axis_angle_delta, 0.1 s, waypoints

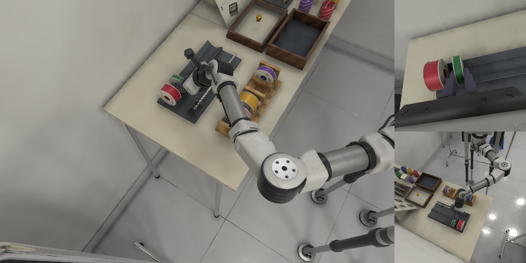R 909 -40 71, 67 -11 -73, -15 -99 0, 17. Camera 574 469 894, 22 -38 -90, -91 -42 -5

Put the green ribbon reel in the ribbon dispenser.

position: -0.1 -0.1 2.7; rotation: 0.52 0.84 0.11 0.5; gripper: 0.0
